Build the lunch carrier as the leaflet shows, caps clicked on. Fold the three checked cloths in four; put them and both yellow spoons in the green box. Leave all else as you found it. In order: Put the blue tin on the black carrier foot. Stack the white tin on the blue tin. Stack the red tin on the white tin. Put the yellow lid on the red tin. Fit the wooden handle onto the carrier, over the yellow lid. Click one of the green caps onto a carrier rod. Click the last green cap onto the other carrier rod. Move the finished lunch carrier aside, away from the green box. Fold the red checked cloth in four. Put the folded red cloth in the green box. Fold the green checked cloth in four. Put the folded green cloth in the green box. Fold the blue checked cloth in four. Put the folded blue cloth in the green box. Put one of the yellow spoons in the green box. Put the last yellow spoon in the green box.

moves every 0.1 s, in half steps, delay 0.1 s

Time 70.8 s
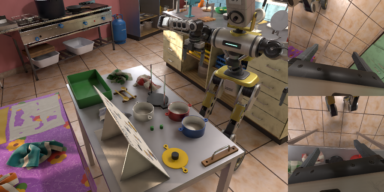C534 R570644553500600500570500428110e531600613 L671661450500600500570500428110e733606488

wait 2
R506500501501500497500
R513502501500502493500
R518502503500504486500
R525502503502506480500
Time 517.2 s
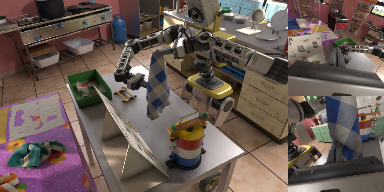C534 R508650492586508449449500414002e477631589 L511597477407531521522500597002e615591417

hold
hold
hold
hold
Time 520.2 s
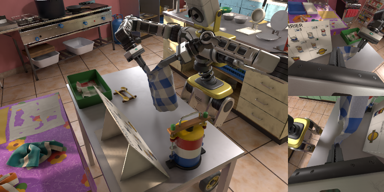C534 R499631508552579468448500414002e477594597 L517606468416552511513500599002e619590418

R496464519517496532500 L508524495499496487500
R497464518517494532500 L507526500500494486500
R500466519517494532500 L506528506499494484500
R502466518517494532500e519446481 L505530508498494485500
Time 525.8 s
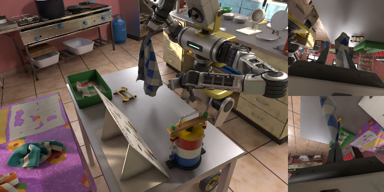C534 R500599522454587517466500406002e502550581 L534645488472556578406498467044e614604415

L499504510518486506500
L499502506511492503500
L499500503506496501500
hold
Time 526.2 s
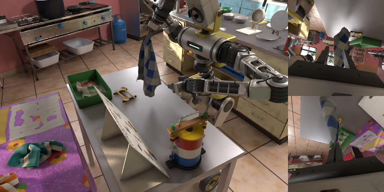C534 R500599522454587517466500406002e502550581 L534646490461544581410500456044e619608415

L500500500
hold
hold
hold
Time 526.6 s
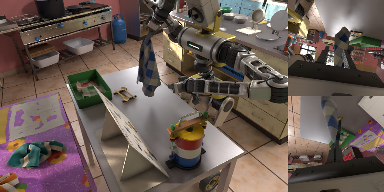C534 R500599522454587517466500406002e502550581 L534646490460544581410500456044e620609415

hold
hold
hold
hold
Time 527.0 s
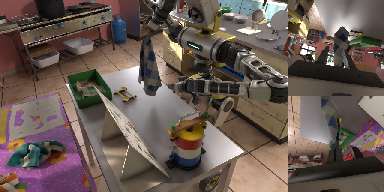C534 R500599522454587517466500406002e502550581 L534646490460544581410500456044e620609415

hold
hold
hold
hold
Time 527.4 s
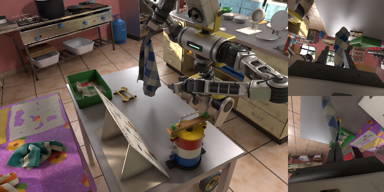C534 R500599522454587517466500406002e502550581 L534646490460544581410500456044e620609415

hold
hold
hold
hold
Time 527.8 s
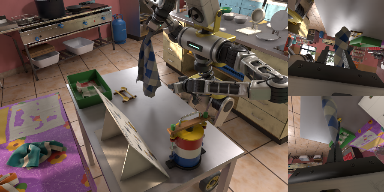C534 R500599522454587517466500406002e502550581 L534646490460544581410500456044e620609415

hold
hold
hold
hold
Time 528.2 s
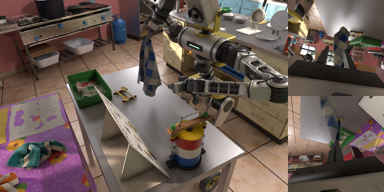C534 R500599522454587517466500406002e502550581 L534646490460544581410500456044e620609415

hold
hold
hold
hold
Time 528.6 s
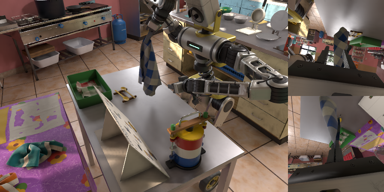C534 R500599522454587517466500406002e502550581 L534646490460544581410500456044e620609415

hold
hold
hold
hold
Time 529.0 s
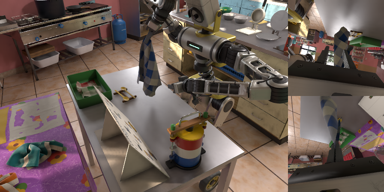C534 R500599522454587517466500406002e502550581 L534646490460544581410500456044e620609415

hold
hold
hold
hold
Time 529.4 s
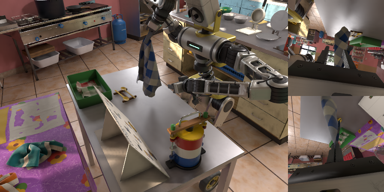C534 R500599522454587517466500406002e502550581 L534646490460544581410500456044e620609415

hold
hold
hold
hold
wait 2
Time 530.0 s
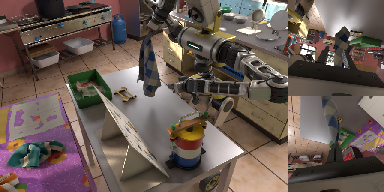C534 R500599522454587517466500406002e502550581 L534646490460544581410500456044e620609415

hold
hold
hold
hold
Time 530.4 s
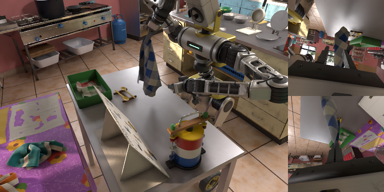C534 R500599522454587517466500406002e502550581 L534646490460544581410500456044e620609415

hold
hold
hold
hold
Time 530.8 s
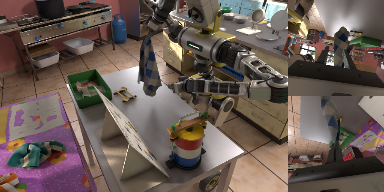C534 R500599522454587517466500406002e502550581 L534646490460544581410500456044e620609415

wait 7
R500500500500496500500 L498500501501498502500
R501500502500492500500 L497502502501496502500
R502500503500488500500 L493504504503494501500
R503498505500484500500 L492504505504494502500
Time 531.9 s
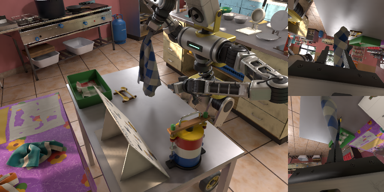C534 R500599522454587516468500405002e502550582 L533646490459543580411499455044e620609415

R501498506500480500500 L488504507505492504500
R503498508500476500500 L486506508508488505504
R505498508501472502500 L483508511508486505500
R506498510499468503500e494506532 L480506510508484505506
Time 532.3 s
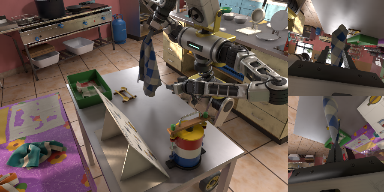C534 R500599523452587509482500402002e500552586 L531647492453539579414499449044e619611415

R506498510498468501500e493508535 L479506511509484506500
R505498511500468500500e490512532 L478508514509484506500
R504500510501466502500 L476508515509484506500
R504500510501466502500 L476506515507484507503
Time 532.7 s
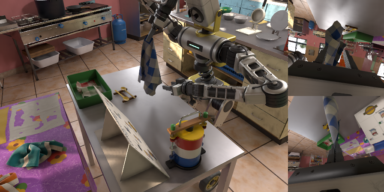C534 R502598525450587496507499400002e498554593 L526649495442532575421500439050e617613415

R506498510500468500500 L476506518507484507500
R506498510500468500500 L476506518507484507500
R505500508500470500500 L477506517507484507500
R505500508498474501500 L479506515506486506500
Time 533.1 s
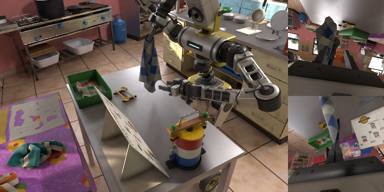C534 R503598528452586484531500405002e496558600 L521650498432524569429499430053e611618415

R504498507498478501500 L482504513505488504500e472512501
R503500505501482502500 L487504510505490504500e477506500
R502500503501488502500 L490502506504494502500e484506501
R501500502500492500500 L493502504501496502500
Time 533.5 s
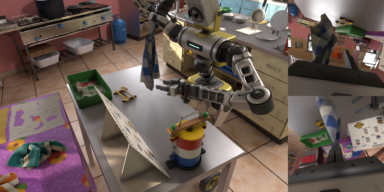C534 R504598529455586476547500412002e494562605 L517651502425519563435500424053e606622416

hold
hold
hold
hold
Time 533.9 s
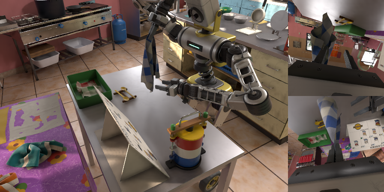C534 R504598530456586474550500414002e494563606 L516652502424518562437500422053e604622416

hold
hold
hold
hold
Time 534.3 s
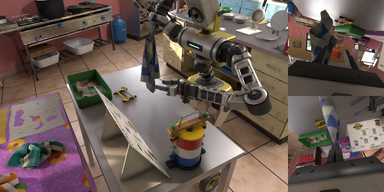C534 R504598529456586474550500413002e494563606 L516652502424518562437500422053e604622416

hold
hold
hold
hold
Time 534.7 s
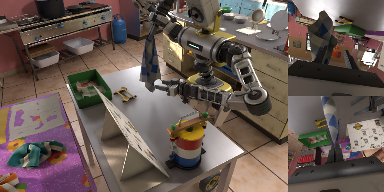C534 R504598529455586474550500413002e494563606 L516652502424518562437500422053e604622416

hold
hold
hold
hold
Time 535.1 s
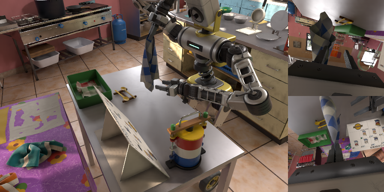C534 R504598529455586474550500413002e494563606 L516652502424518562437500422053e604622416

hold
hold
hold
hold
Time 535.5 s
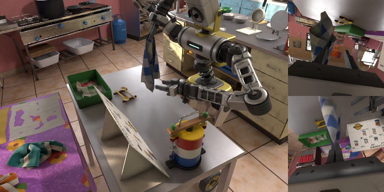C534 R504598529455586474550500413002e494563606 L516652502424518562437500422053e604622416

hold
hold
hold
hold
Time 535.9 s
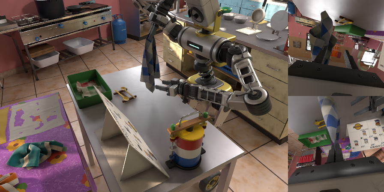C534 R504598529455586474550500413002e494563606 L516652502424518562437500422053e604622416

hold
hold
hold
hold
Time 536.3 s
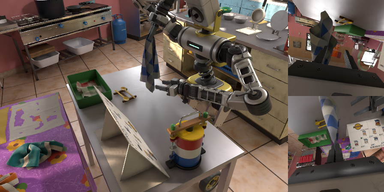C534 R504598529455586474550500413002e494563606 L516652502424518562437500422053e604622416

hold
hold
hold
hold
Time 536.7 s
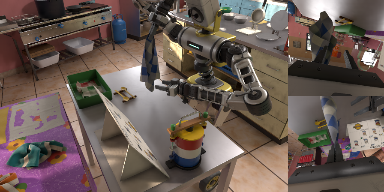C534 R504598529455586474550500413002e494563606 L516652502424518562437500422053e604622416

hold
hold
hold
hold
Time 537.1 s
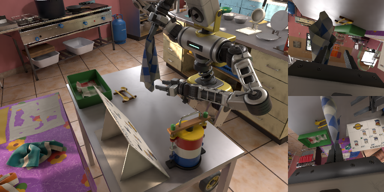C534 R504598529455586474550500413002e494563606 L516652502424518562437500422053e604622416

hold
hold
hold
hold
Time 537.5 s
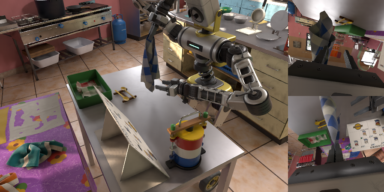C534 R504598529455586474550500413002e494563606 L516652502424518562437500422053e604622416

hold
hold
hold
hold
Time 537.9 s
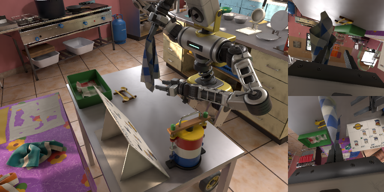C534 R504598529455586474550500413002e494563606 L516652502424518562437500422053e604622416

hold
hold
hold
hold
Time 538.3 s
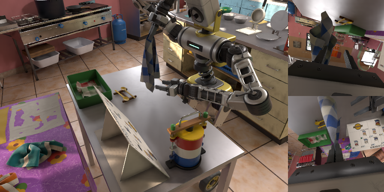C534 R504598529455586474550500413002e494563606 L516652502424518562437500422053e604622416

hold
hold
hold
hold
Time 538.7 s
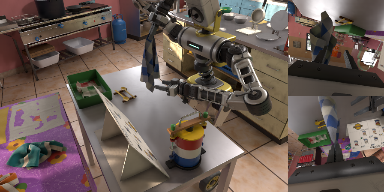C534 R504598529455586474550500413002e494563606 L516652502424518562437500422053e604622416

hold
hold
hold
hold
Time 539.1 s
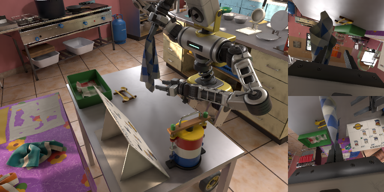C534 R504598529455586474550500413002e494563606 L516652502424518562437500422053e604622416

hold
hold
hold
hold
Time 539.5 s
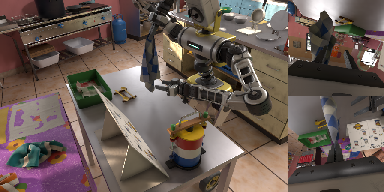C534 R504598529455586474550500413002e494563606 L516652502424518562437500422053e604622416

hold
hold
hold
hold
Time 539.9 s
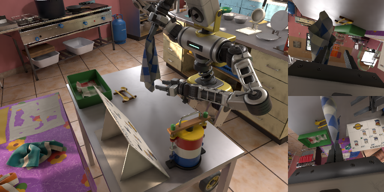C534 R504598529455586474550500413002e494563606 L516652502424518562437500422053e604622416

hold
hold
hold
hold
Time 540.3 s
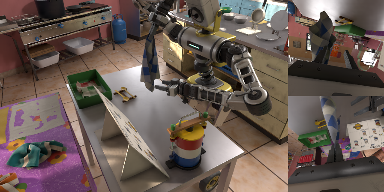C534 R504598529455586474550500413002e494563606 L516652502424518562437500422053e604622416

hold
hold
hold
hold
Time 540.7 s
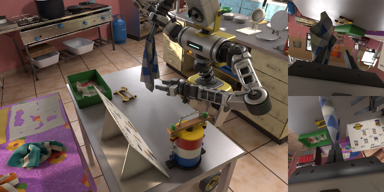C534 R504598529455586474550500413002e494563606 L516652502424518562437500422053e604622416

hold
hold
hold
hold
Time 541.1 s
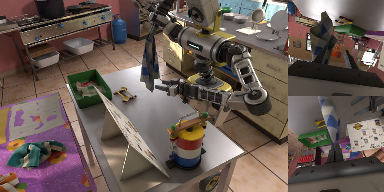C534 R504598529455586474550500413002e494563606 L516652502424518562437500422053e604622416

hold
hold
hold
hold
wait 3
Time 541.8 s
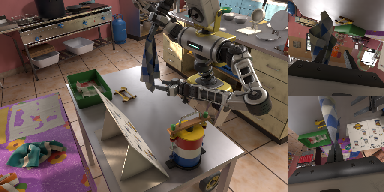C534 R504598529455586474550500413002e494563606 L516652502424518562437500422053e604622416

hold
hold
hold
hold
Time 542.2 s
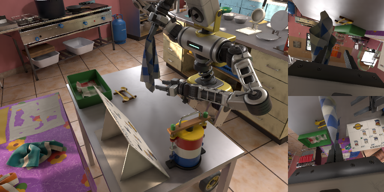C534 R504598529455586474550500413002e494563606 L516652502424518562437500422053e604622416

hold
hold
hold
hold
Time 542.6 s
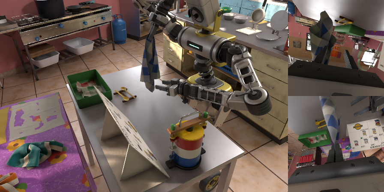C534 R504598529455586474550500413002e494563606 L516652502424518562437500422053e604622416

hold
hold
hold
hold
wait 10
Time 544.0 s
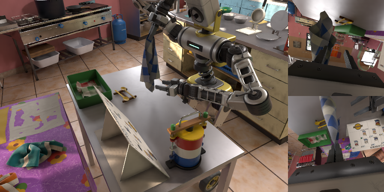C534 R504598529455586474550500413002e494563606 L516652502424518562437500422053e604622416

hold
hold
hold
hold
hold
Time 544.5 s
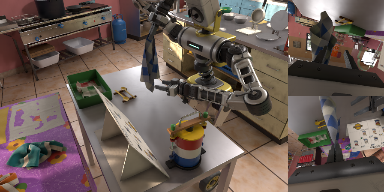C534 R504598529455586474550500413002e494563606 L516652502424518562437500422053e604622416

hold
hold
hold
hold
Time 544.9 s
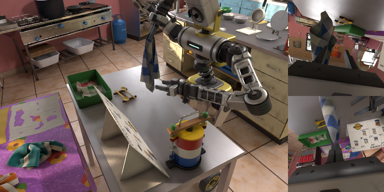C534 R504598529455586474550500413002e494563606 L516652502424518562437500422053e604622416

hold
hold
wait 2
L493500504500498500500
L487500513
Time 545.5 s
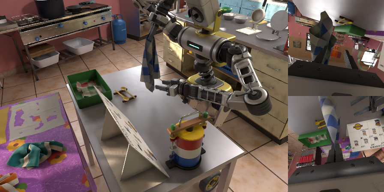C534 R504598529455586474550500413002e494563606 L516652502424518562437500422053e604622416

L477498524500496500500
L468498532503496501496
L463500535502494499500
L462500538500494500493
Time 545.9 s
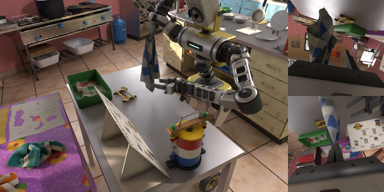C534 R504598529455586474550500413002e494563606 L512651507422517560439500421051e594622417

L464500537
L466500533500498500494
L469502526
L473502521500498500489
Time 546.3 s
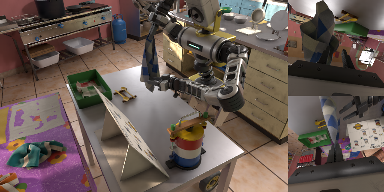C534 R504598529455586474550500413002e494563606 L504651515420517558441500419038e579621421

L481502514
L489500509500500500500
L496500505
hold
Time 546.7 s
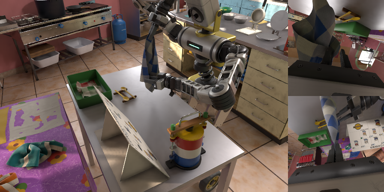C534 R504598529455586474550500413002e494563606 L499652518420517557442500419027e573621424

hold
L502500499500500500488
hold
hold
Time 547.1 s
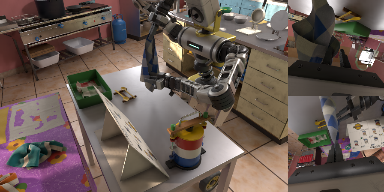C534 R504598529455586474550500413002e494563606 L499652519420517558442500419015e573621425

hold
L500500500500500500492
hold
hold
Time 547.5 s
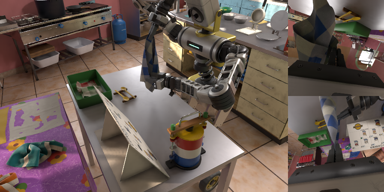C534 R504598529455586474550500413002e494563606 L499652519420517558442500419004e573621425

hold
L500500500500500500495
hold
hold
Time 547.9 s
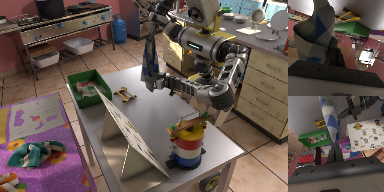C534 R504598529455586474550500413002e494563606 L499652519420517558442500419002e573621425

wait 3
R500500500500496500500 L506498494500502500500
R500500500500492500500 L514494484499504498500
R501500497498490501500 L525488472498508497500
R500500496498486501500e499506510 L536484463498510497500
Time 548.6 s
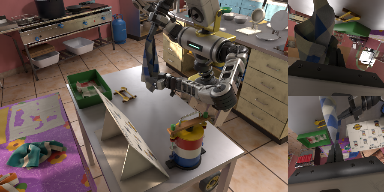C534 R504598529456586473552500415002e493564606 L501651517421518559440500420002e575620423

R499502494499482503500 L542482457496512498500e567462472
R499502494499480503500 L542480455495514496500e576460474
R499502494500480500500 L541478456493516493500e574454480
R497504492500482500500 L537476458489518490500e568452488
